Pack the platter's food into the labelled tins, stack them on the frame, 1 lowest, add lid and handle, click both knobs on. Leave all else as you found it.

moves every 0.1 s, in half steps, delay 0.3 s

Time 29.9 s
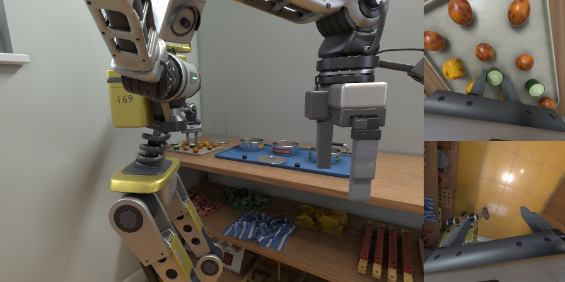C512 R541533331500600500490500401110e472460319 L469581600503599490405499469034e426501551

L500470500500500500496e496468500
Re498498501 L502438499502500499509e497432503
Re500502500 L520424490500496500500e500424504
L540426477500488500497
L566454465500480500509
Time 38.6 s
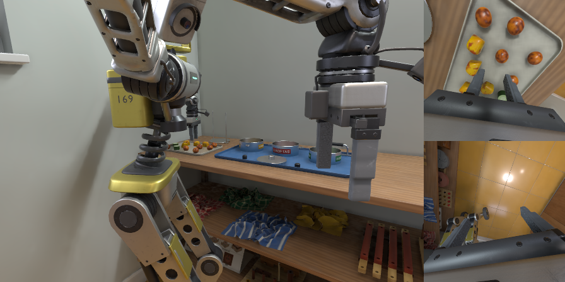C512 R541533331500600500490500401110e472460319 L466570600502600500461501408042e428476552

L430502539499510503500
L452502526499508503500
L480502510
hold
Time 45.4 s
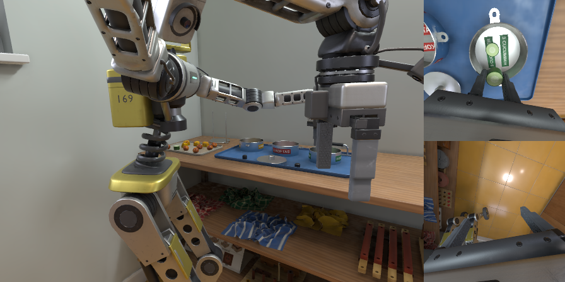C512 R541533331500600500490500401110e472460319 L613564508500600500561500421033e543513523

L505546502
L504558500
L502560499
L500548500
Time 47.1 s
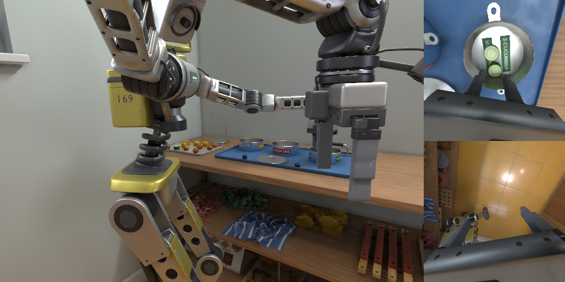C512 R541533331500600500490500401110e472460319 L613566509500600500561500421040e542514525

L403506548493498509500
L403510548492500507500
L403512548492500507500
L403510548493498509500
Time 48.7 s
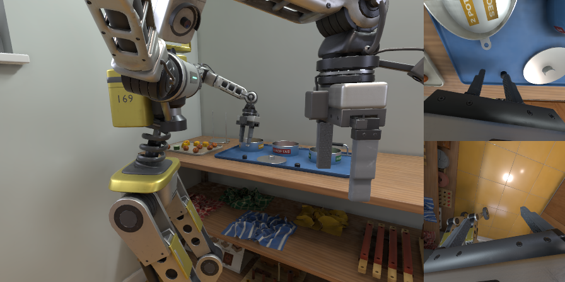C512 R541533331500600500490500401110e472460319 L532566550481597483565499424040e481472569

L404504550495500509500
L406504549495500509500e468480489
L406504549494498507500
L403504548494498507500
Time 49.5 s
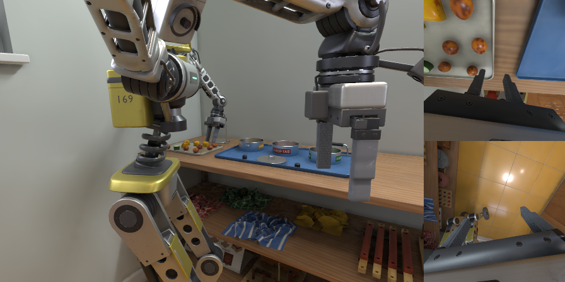C512 R541533331500600500490500401110e472460319 L489568572472592473567498426041e468459563

L405504547494500507500
L405502547495498509500e481522508
L407502549495498509500
L420504541496500506500
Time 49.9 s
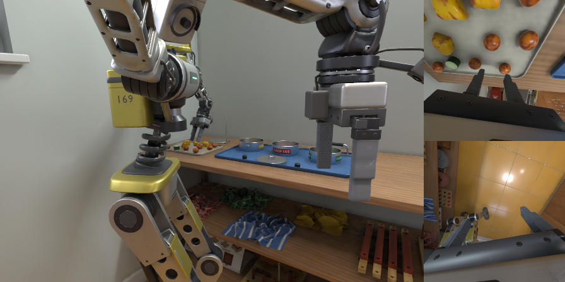C512 R541533331500600500490500401110e472460319 L468569582468590469567499426043e464461564

L437502532498500505500
L466500518
L490500506
hold
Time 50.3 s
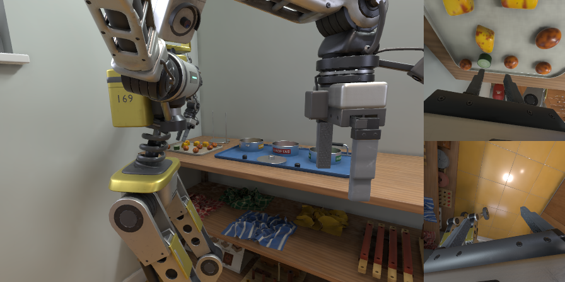C512 R541533331500600500490500401110e472460319 L449569592464587466568499427043e462466566

hold
L500502500500494500500
L500504500500486500500
L500506500500478500500
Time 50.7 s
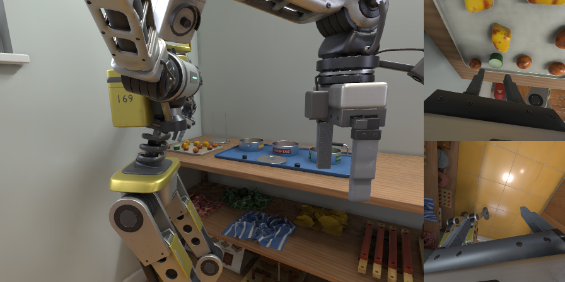C512 R541533331500600500490500401110e472460319 L446569593463586466568500427043e462467566

L500506500502472499500
L500508500502470499500
L499512498500472500500
L499526498498478501500
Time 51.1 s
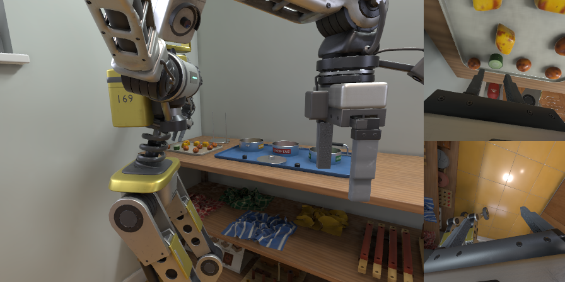C512 R541533331500600500490500401110e472460319 L446570593468586461577500436043e462469567

L500538500498484501497
L501538502500492500496
L500530500
L500516500500500500497
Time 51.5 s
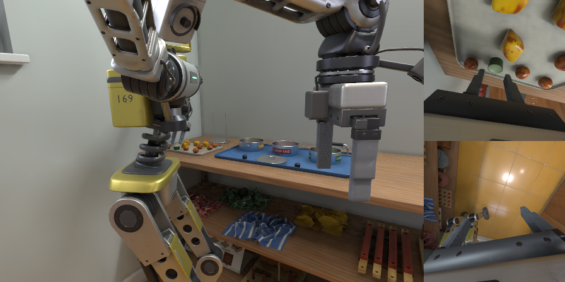C512 R541533331500600500490500401110e472460319 L446576593476586455589500454040e462476569

L500506500
L498502501500500500497
L500500500
L500500500500500500497
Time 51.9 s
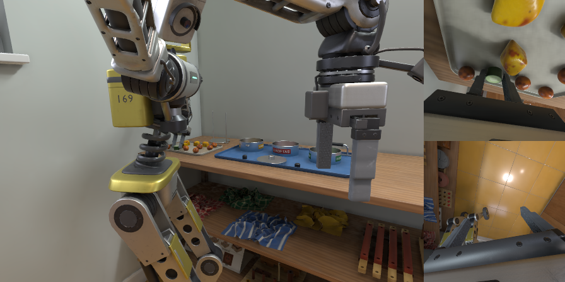C512 R541533331500600500490500401110e472460319 L446580593477586455589500455036e463480570

hold
L500494500
L502470499500500500496
L507444497502502499509
L536440483501506493500e478436479
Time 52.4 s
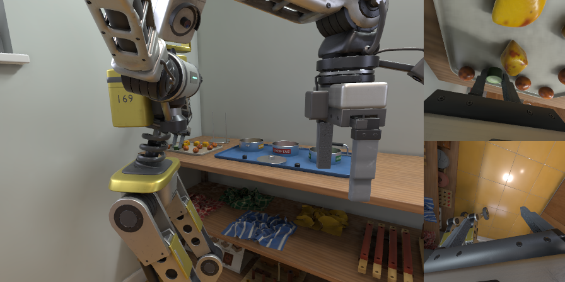C512 R541533331500600500490500401110e472460319 L446580593477586455589500455032e463479570

L569452468502510488500e482438477
L591472459503512486500
L601488457502514484500
L603494456502514484500
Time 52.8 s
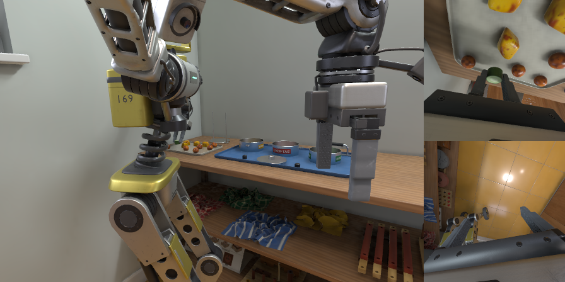C512 R541533331500600500490500401110e472460319 L452569591479588457587497452032e460466565

L600494455504514483500
L600494455504516483500
L602494454504516483500
L603494456504514483500e509498501
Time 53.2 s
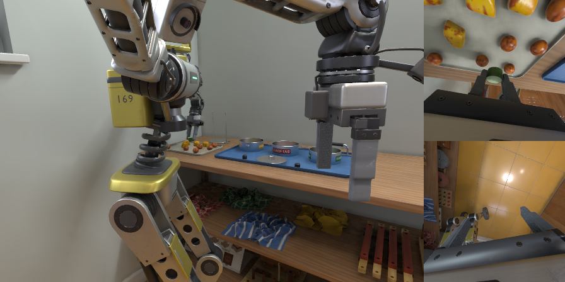C512 R541533331500600500490500401110e472460319 L474566581484591461581489442032e461459563

L601494457505514485500e512504504
L600494455507516484500
L600496455507516484500
L603496456505516485500
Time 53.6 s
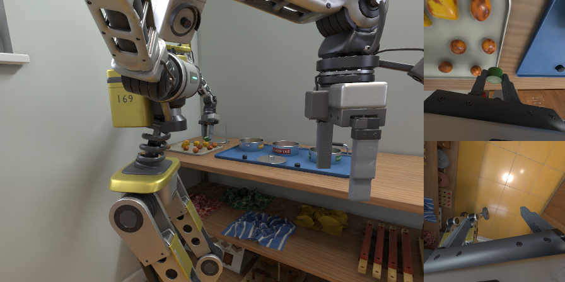C512 R541533331500600500490500401110e472460319 L496565571491594466571482432032e464458563

L603494456505516485500
L600494455507516486500
L600494455507516486500
L601494457507516486500e537546517
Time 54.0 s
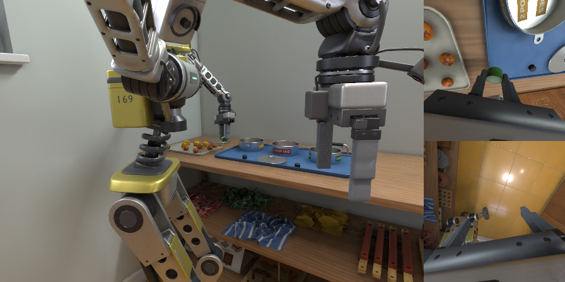C512 R541533331500600500490500401110e472460319 L519564561498596471560479423032e471461565

L601492457509516485500e540560518
L603492456509516485500
L602494454507516486500
L602494454507516486500
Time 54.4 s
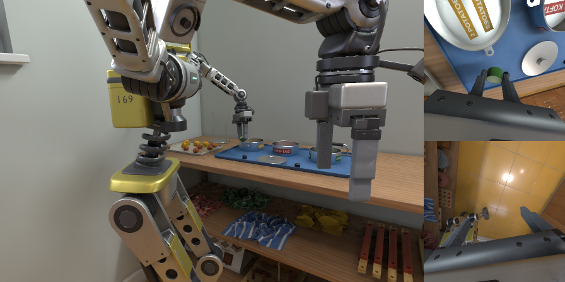C512 R541533331500600500490500401110e472460319 L541562551504597477547478415032e480471569

L603492456509516485500
L604494458510516487500e573642468
L603494456510516487500e586608452
L604492453512516487500
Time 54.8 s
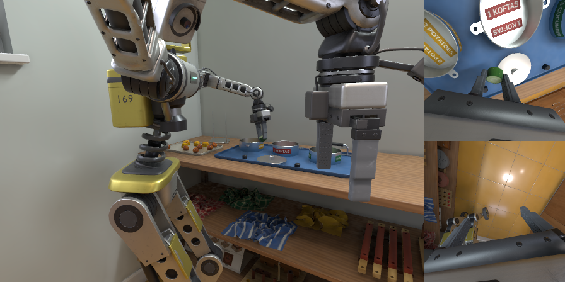C512 R541533331500600500490500401110e472460319 L564561541511598482534479408032e491499570

L602494454513516488500
L602492454513518488500
L602492454513518488500
L602494454513518488500
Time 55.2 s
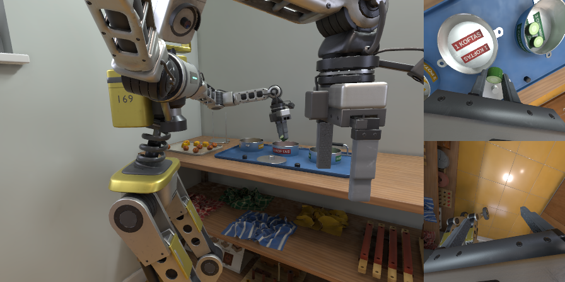C512 R541533331500600500490500401110e472460319 L587559532518598488522484404032e511518557

L602494454513518488500
L603496456513518488500
L597502458513516488500
L572526471509512490500
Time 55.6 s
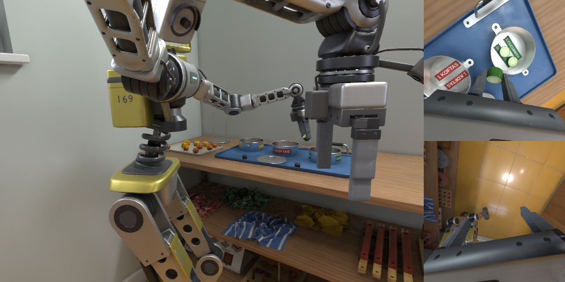C512 R541533331500600500490500401110e472460319 L610558521524597494508492401032e530518541

L542544485506508493500
L518534497
L504514500
hold
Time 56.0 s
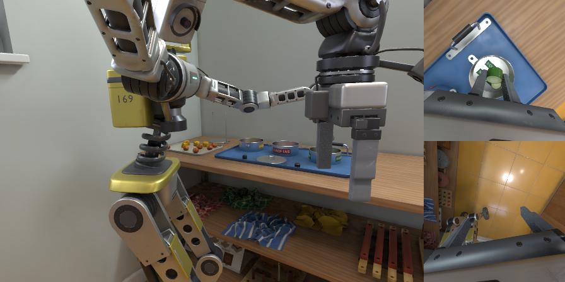C512 R541533331500600500490500401110e472460319 L627561513530595498497499400032e541515526

hold
L501500502
hold
L500510500
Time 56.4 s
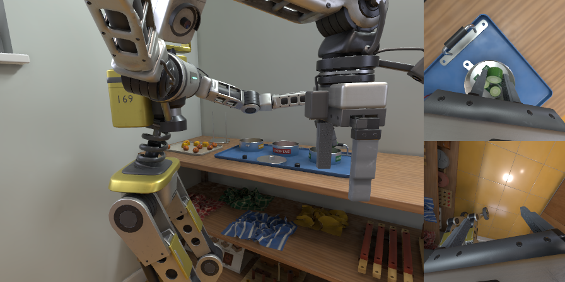C512 R541533331500600500490500401110e472460319 L629564513531595499496500400032e541516526

L500532500
L500546500
L500548500
L500542500
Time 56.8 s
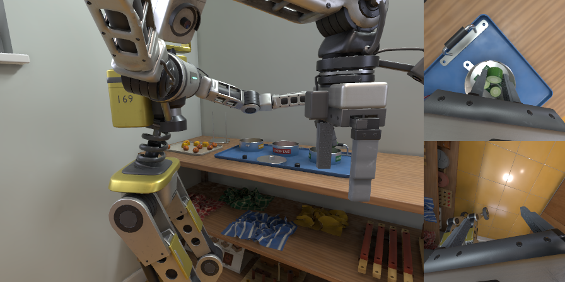C512 R541533331500600500490500401110e472460319 L629564513531595499496500400032e541516526

L498534501
L500520500
L500508500
hold
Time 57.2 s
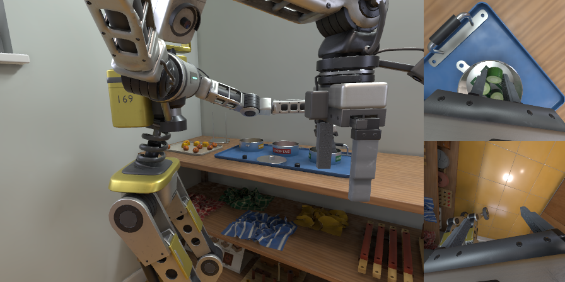C512 R541533331500600500490500401110e472460319 L629575513531595499496500400032e540520523

hold
hold
hold
L500498500500500500510
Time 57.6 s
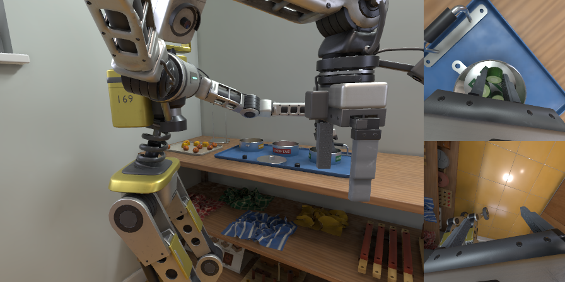C512 R541533331500600500490500401110e472460319 L629577513531595499496500400032e540520523

L500492500500500500507
L500468500
L493446505
L467442520501502502500
L439452540502506504500
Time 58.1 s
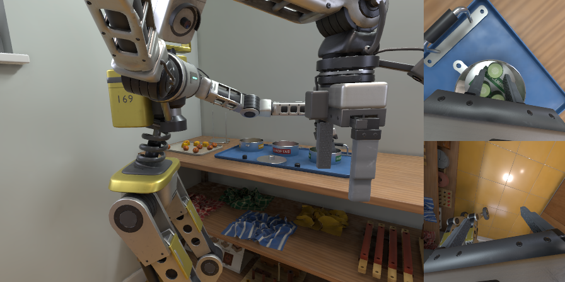C512 R541533331500600500490500401110e472460319 L628576513531595499496500400039e540520523

L420474552502508504500
L410494556502508506500e430512583
L407504557503508507500e425508576
L405504558502510506500
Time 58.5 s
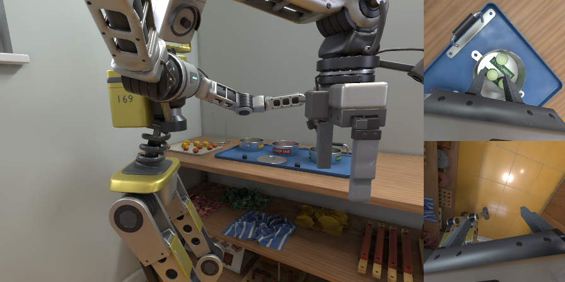C512 R541533331500600500490500401110e472460319 L617564521530596499493501400039e531519539

L406504560500510506500
L406504560500508506500
L406504560502508506500
L408504559502510506503
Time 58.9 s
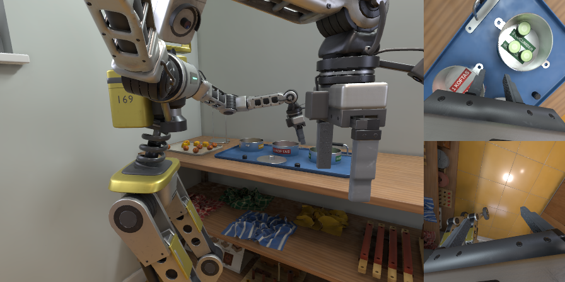C512 R541533331500600500490500401110e472460319 L596564534526597499486503401039e514518556

L407504557500510506500
L407502557500508506500
L408502559502508506500
L408502559502510506500
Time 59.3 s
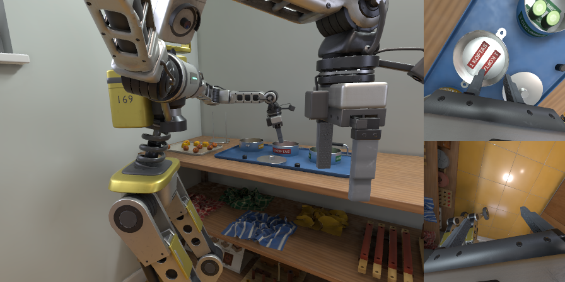C512 R541533331500600500490500401110e472460319 L578565545523597499480504402042e499509566

L408502559502508506500
L408502559502508506500
L408504559500508506500
L408502559500508506500
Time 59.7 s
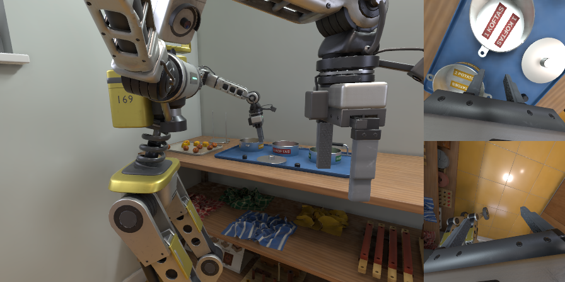C512 R541533331500600500490500401110e472460319 L555566559518598499473505404042e482477570

L408502559502510506500
L408504559502510506500
L408504559502510506500
L409504559502510506500
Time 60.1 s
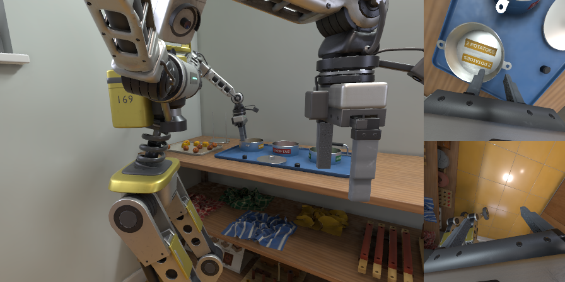C512 R541533331500600500490500401110e472460319 L534566572514599499466504406042e474463566

L409504557500510506500
L408504559500510506500e450506494
L408506559500508506500
L407506557502508506503
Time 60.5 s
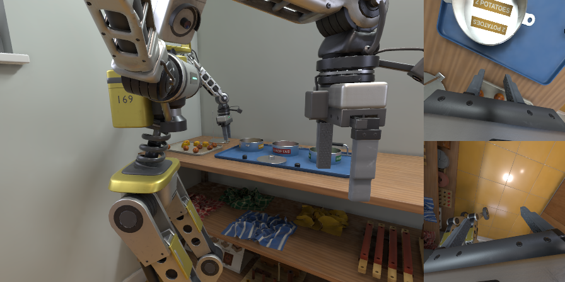C512 R541533331500600500490500401110e472460319 L513567585510599499459504409042e464460563

L407504557502510506500
L408504559500510506500
L408506559500510506500
L408506559502510506500
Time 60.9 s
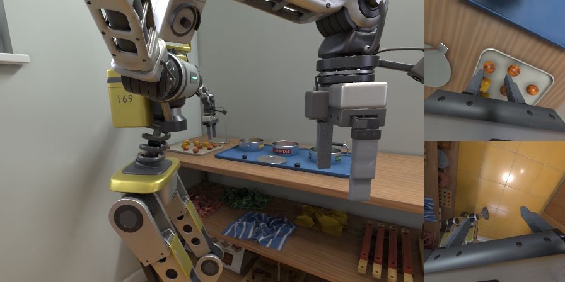C512 R541533331500600500490500401110e472460319 L493568598507600500453503412045e454462562

L407504557502510506500
L410504556500508506500
L423506549500508504500
L440504539502506504500
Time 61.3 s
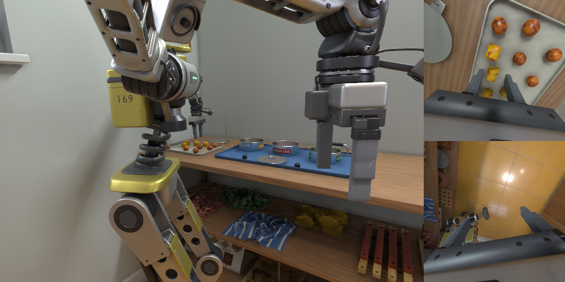C512 R541533331500600500490500401110e472460319 L472570611503600500447501415045e447468562

L466502523501504502500
hold
hold
hold
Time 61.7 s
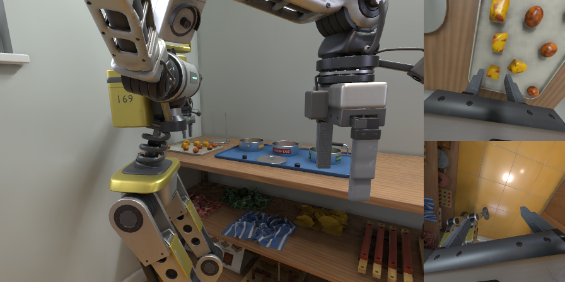C512 R541533331500600500490500401110e472460319 L459570620501600500443500418045e444474562

hold
hold
L498526501
L497552503500500500497
L497552503
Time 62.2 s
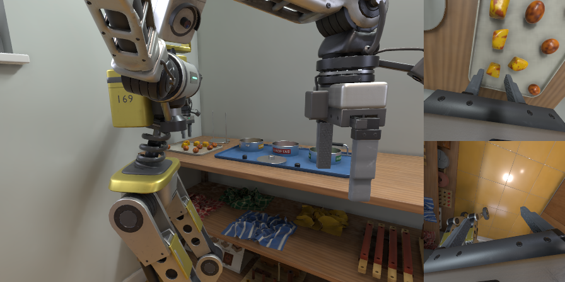C512 R541533331500600500490500401110e472460319 L459570620500600500443500418045e444474562

L499540503501500502497
L500520500
L500506500500500500497
hold
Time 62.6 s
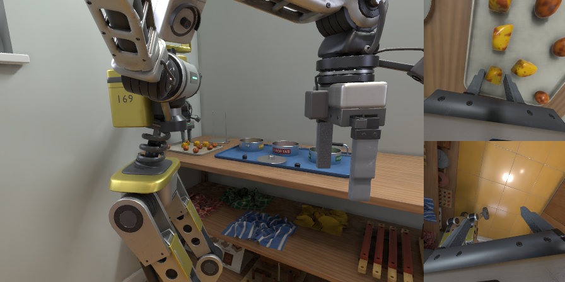C512 R541533331500600500490500401110e472460319 L458581620500600500443500418039e446482565

L500500500500500500497
hold
hold
L502472499
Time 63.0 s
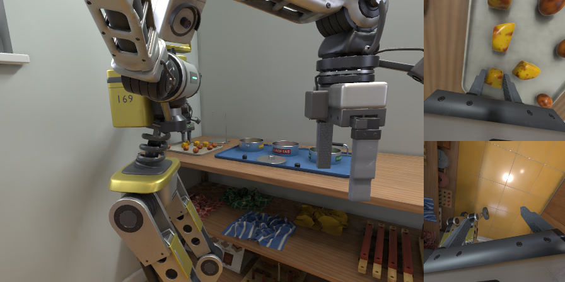C512 R541533331500600500490500401110e472460319 L458582620500600500443500418035e447482565

L510446498500496500500
L539446495500488500500e503460492
L574460491500480500500
L593478490500476500500
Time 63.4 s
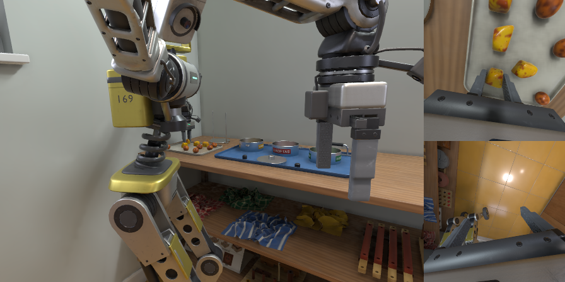C512 R541533331500600500490500401110e472460319 L459576620500600500444500417035e446478564

L601494487500474500500
L601498483500472500500
L600498476500472500500
L597496469499472498500
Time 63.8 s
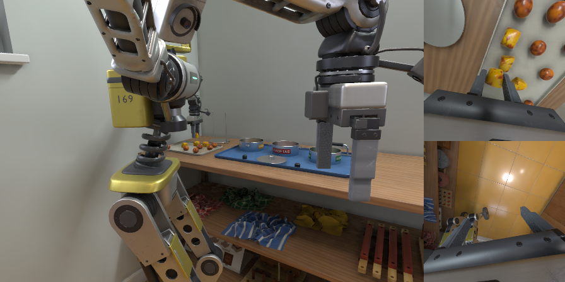C512 R541533331500600500490500401110e472460319 L478570618500600500459500409035e454472565

L594494462499472498500
L591492454500472500500
L587492447500472500500e527494502
L582490443500470500500e522496502
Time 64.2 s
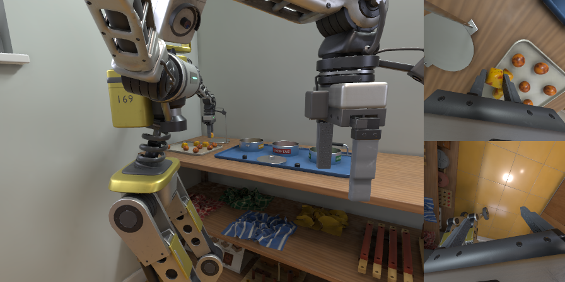C512 R541533331500600500490500401110e472460319 L500569611500600500479500402035e464470567

L581490439500470500500e527498502
L580492437500472500500e528506504
L582490436500472500500
L580490437499472498500
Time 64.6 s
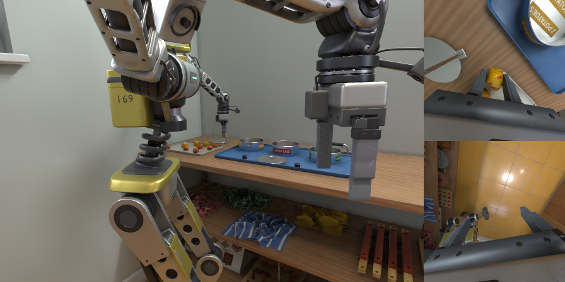C512 R541533331500600500490500401110e472460319 L519567599499600500501500400035e470469568

L577492440499472498500
L568492449500476500500
L554494458500480500500
L530496477
